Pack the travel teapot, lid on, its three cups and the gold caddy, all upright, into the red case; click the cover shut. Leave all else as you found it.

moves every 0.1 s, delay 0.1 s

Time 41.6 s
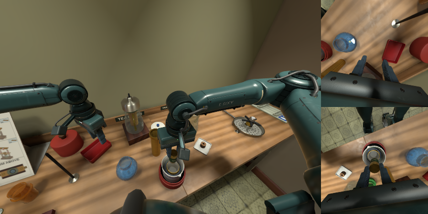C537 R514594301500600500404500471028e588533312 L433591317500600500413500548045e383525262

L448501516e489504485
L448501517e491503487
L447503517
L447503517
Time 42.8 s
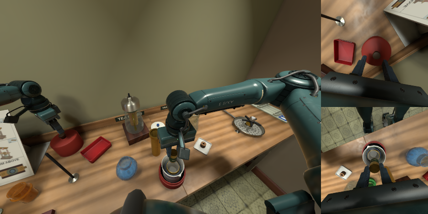C537 R514594302500600500404500471028e588532312 L378599333500600500412500548045e380533259

hold
hold
hold
R501504498
R501509496
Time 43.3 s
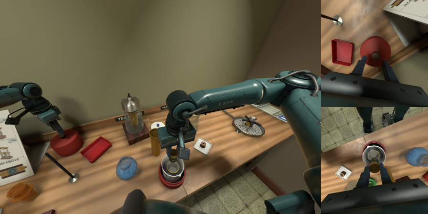C537 R514594302500600500404500471028e588533312 L378600333500600500412500548045e380533259

R501518495
R501527496
R501532498
R500532500 L500501500
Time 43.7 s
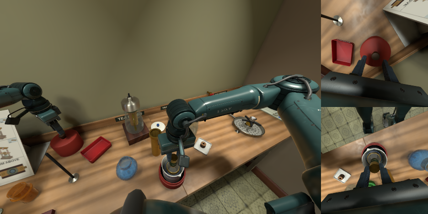C537 R514603300500600500404500471028e588538313 L378600333500600500412500548045e380533259

R500528501 L498505501
R500522500 L497511501
R499514500 L498519500
R499508500 L500525500
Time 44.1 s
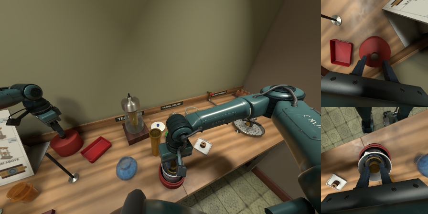C537 R515614300500600500404500471028e587544313 L377603333500600500412500548045e380536260

R500504500 L500521500
R501502500 L500514500
R501501500 L500507500
R500501500
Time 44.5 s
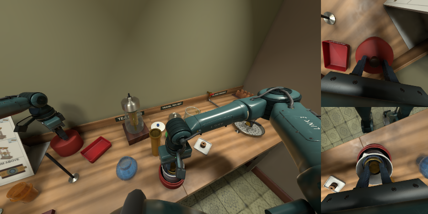C537 R514615300500600500404500471028e587545313 L377611333500600500412500548045e380539261

hold
R500501500500500500511 L500500500500500500460
L500500500500500500460
L500500500500500500460
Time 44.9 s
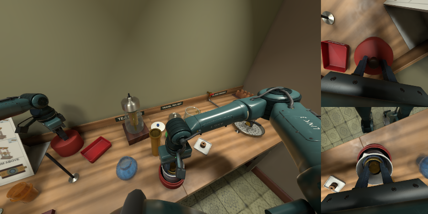C537 R514615300500600500404500471039e587545313 L377611333500600500412500548031e380539261

hold
L500500500
hold
R500500500 L500499500
R500496500 L500495500
R500489500 L501489500
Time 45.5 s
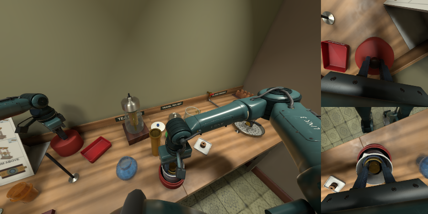C537 R514615300500600500404500471039e587544313 L377611333500600500412500548026e380538260

R501479501 L505480499
R502473503500502500495 L510471497e498484495
R506475513500505500500 L519463496
R511481525500507500500 L528460493
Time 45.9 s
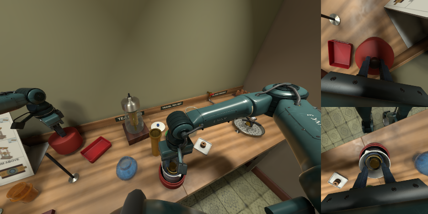C537 R515606301500600500404500473034e589539312 L380601333500600500412500548026e379533258

R515490539500509500500e518492491 L535462491
R516496549500511500500e515494492 L539466488
R512500555500512500500 L543470486
R505503555500511500500 L545475485e502485498
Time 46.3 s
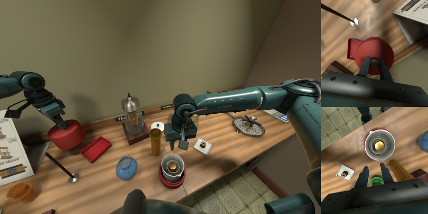C537 R521602319500600500401500487034e595537309 L395585329499600500412499548026e379526255

R494505555500511500500 L547480484e503486500
R484507554500510500500 L549484482499501499500e504488502
R476510551500509500500 L549488482e506490505
R472513549501509500500 L550489482e508489508
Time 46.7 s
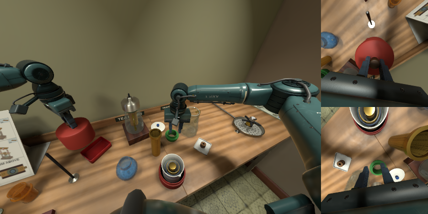C537 R517605342500600499400500503034e584539314 L416578322500600500413500549026e381521256

R468515547501508500500 L550489482e510489510
R466517544501507500500 L550490483e513488513
R468520539501507500500 L550491484e517487516
R472521533501506500500 L549492486
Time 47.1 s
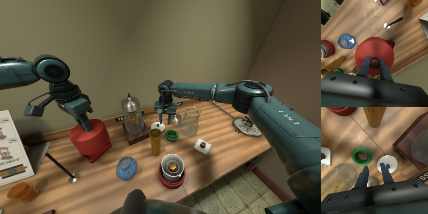C537 R504611361500600499401500515034e562544319 L437574315500600500413500549026e386516261

R480521522501504500500 L544494488500501500500
R488519512501502500500 L535496491
R494513505 L524497495
R497506501 L515498497
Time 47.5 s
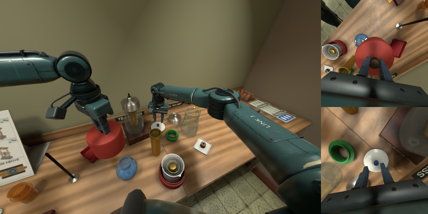C537 R497619370500600500402500520034e550550318 L454571310500600500413500550026e393513268

hold
R500501500500501500500 L502500499
hold
hold
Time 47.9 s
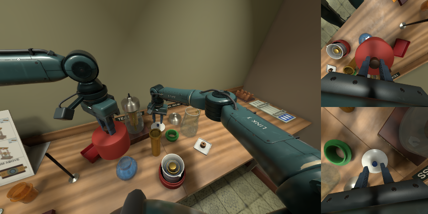C537 R497620370500600500402500521034e549550318 L457571310500600500413500550026e394512269

R500504500
R500508501
R500515502
R500518501
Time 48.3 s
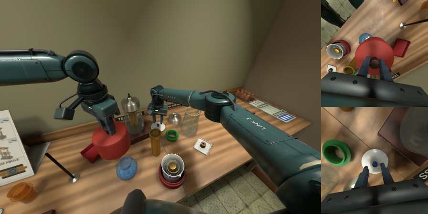C537 R497622370500600500402500521034e548552318 L457571310500600500413500550026e394512269

R500516500
R500510500
R500505500
R500502500
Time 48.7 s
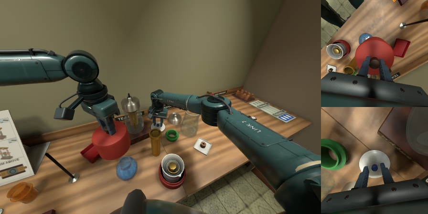C537 R497628370500600500402500521034e547555317 L457571310500600500413500550026e394512269

hold
R500500500500500500477
hold
hold
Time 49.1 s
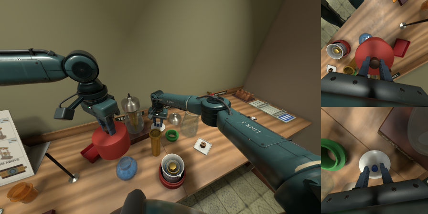C537 R497629371500600500402500521022e547555317 L457571310500600500413500550026e394512269

hold
hold
hold
R500497500500500500493
R500492500500500500504
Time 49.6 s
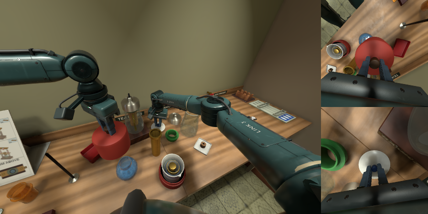C537 R497628370500600500402500521016e547555317 L457571310500600500413500550026e394512269

R500482500
R501471499
R503460497
R506452493
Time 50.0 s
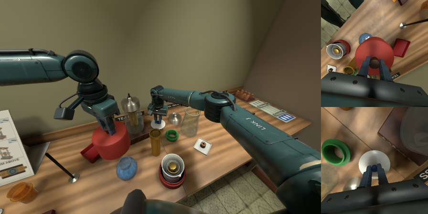C537 R498617370500600500402500521017e551548318 L457571310500600500413500550026e394512269

R511450487
R518454479
R525465471
R531477464 L500499500
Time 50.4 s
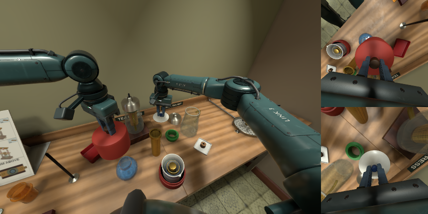C537 R505598362500600501402500521017e566538318 L457571310500600500413500550026e394513269

R533486459
R533489456
R530490453500499500500
R526491450
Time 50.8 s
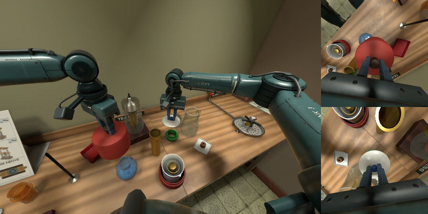C537 R518593343500600501402500520017e587534313 L457571310500600500413500550026e394512269

R518492447e530493484
R509494445e522492487
R499497445
R489500445
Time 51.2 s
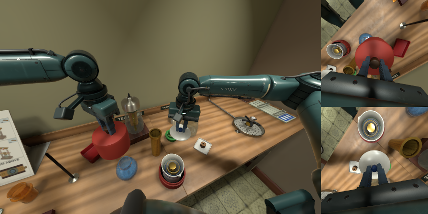C537 R523590321500600501402500520017e597532307 L457571310500600500413500550026e394512269

R482503449
R478507455
R481511467
R488515481
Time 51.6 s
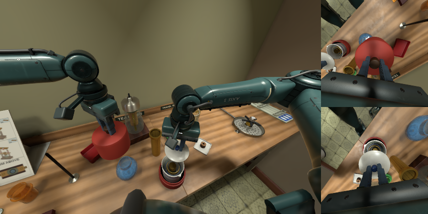C537 R516593302500600501402500520017e590532311 L457571310500600500413500550026e394512269

R494514491
R498508497
hold
R500500500
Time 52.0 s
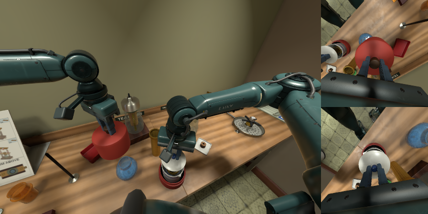C537 R514597300500600500402500520017e588534312 L457571310500600500413500550026e394512269

R500500500
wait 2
R501503500
R501507500
R501514500
R500519501
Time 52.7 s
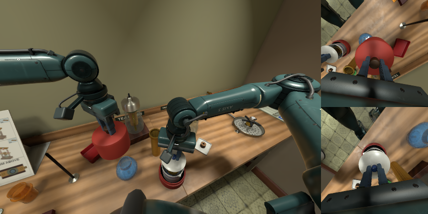C537 R514599300500600500402500520017e588536312 L457571310500600500413500550026e394512269

R500519501e497508501
R500516500e498505501
R500511500
R500507500
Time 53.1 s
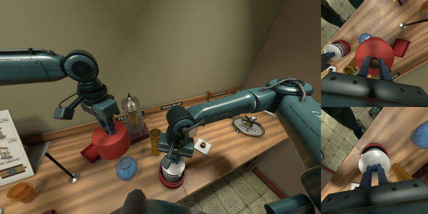C537 R515607300500600500402500520017e588539313 L457571310500600500413500550026e394512269

R500503500
R500502500500500500515
hold
hold
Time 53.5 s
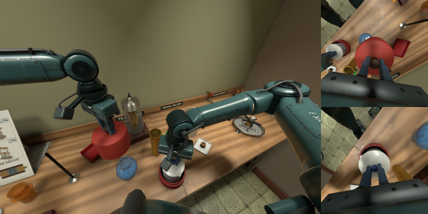C537 R515608300500600500402500520026e588539313 L457571310500600500413500550026e394512269

hold
R500499499
R500495499
R500489500
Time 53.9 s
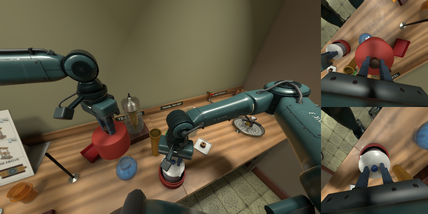C537 R515607300500600500402500520032e587539313 L457571310500600500413500550026e394512269

R502480501500501500500
R505474502500502500538
R515477507500503500500
R526486512500504500500
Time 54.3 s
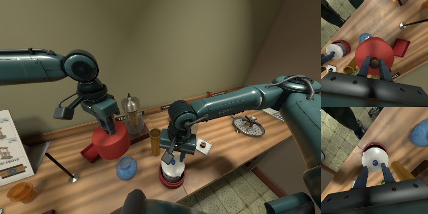C537 R517598301500600500403500522047e592535311 L457571310500600500413500550026e394512269

R537495517500504500500
R543502518500504499500
R540510514500503499500e536505473
R532515508500502500500e526505477
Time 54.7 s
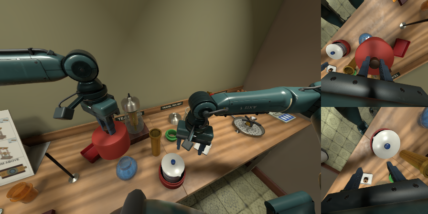C537 R533599308500600500404500528070e608536300 L457571310500600500413500550026e394512269

R522514504
R513511501500501500500
R505506500
hold
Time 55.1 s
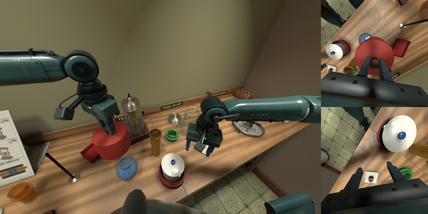C537 R540604309499600500404500529070e613538295 L457571310500600500413500550026e394513269

hold
B499499499
B491498489
B478495471
B466492454
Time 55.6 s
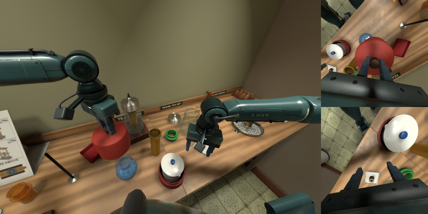C537 R540604309500600500404500529070e616538291 L457571310500600500413500550026e396512268

B460491447
B462492450
B472494463
B487497482
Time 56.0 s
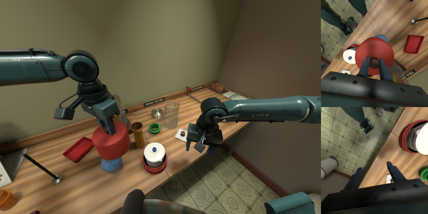C537 R540603309499600500404499529070e614538293 L457571310500600500413500550026e395513269

hold
hold
hold
hold
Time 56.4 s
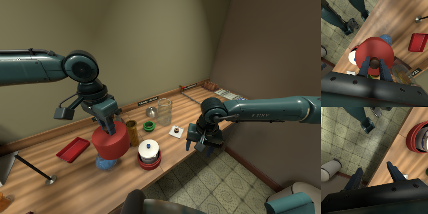C537 R540603309500600500404500529070e614538295 L457571310500600500413500550026e394512269

hold
hold
L504500498
L510500496
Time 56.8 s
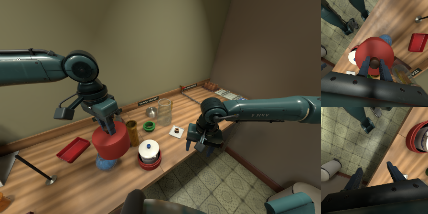C537 R540603309500600500404500529070e613538295 L457571310500600500413500550026e394512269

L519500495
L528500497
L538500501
L545501507e537494523
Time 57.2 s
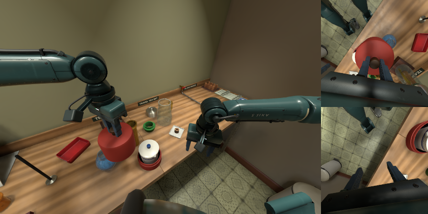C537 R540603309500600500404500529070e613538295 L466571308500600500413500550026e402511275

L546504514e543497525
L541507519e540502523
L531513517e531507518
L520519513e521510513
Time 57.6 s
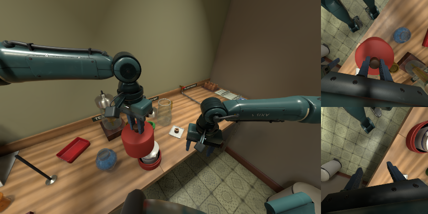C537 R540604309500600500404500529070e613538295 L484574315500600500413500550026e418511284

L510520507e511510508
L503517503
L500511500
hold
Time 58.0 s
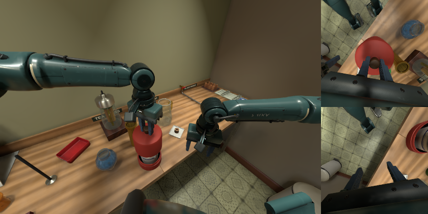C537 R540603309500600500404500529070e613538295 L488581317500600500413500550026e421515287

L500500500
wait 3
L499503503
L498509505
L499518503
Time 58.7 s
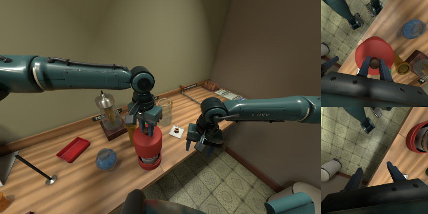C537 R540603309500600500404500529070e613538295 L488583318500600500413500550026e421516287

L500526501
L500529499
L500527499e502511504
L500521499e502508503
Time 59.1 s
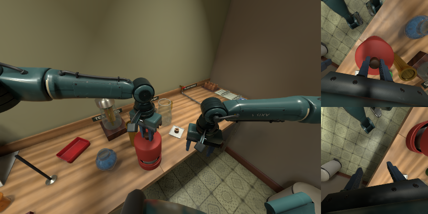C537 R540603309500600500404500529070e613538295 L488594318500600500413500550026e421522289

L500517499e503507503
L500512500
L500507500
L500503500
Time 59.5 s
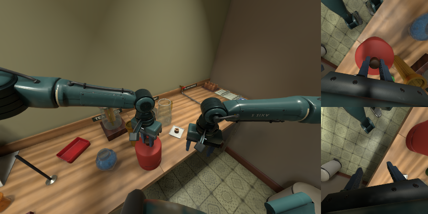C537 R540604309500600500404500529070e613538295 L488601318500600500413500550026e422524290

L500501500
hold
L500500500
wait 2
L500503500
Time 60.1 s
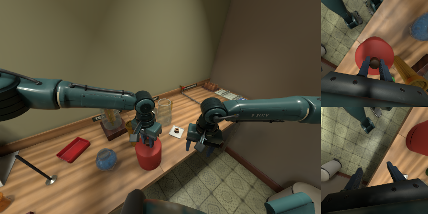C537 R540604309500600500404500529070e613538295 L488601318500600500413500550026e422524290

L500507500
L500509500
L500512500
L500515500
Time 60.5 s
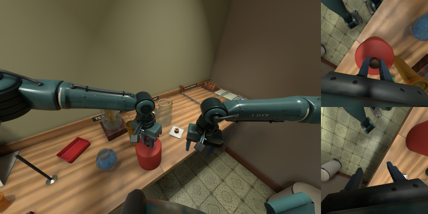C537 R540604309500600500404500529070e613538296 L488602319500600500413500550026e422525291

L500516499
L500517499
L500516499
L500509499
L500502499
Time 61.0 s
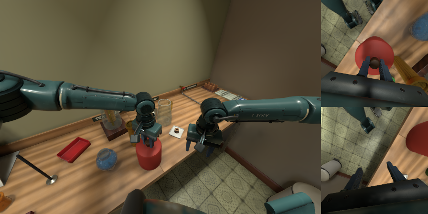C537 R540604309500600500404500529070e613538296 L488602319500600501413500550026e422526291

L500496500
L500492500
L500491500
L501492500500500500500
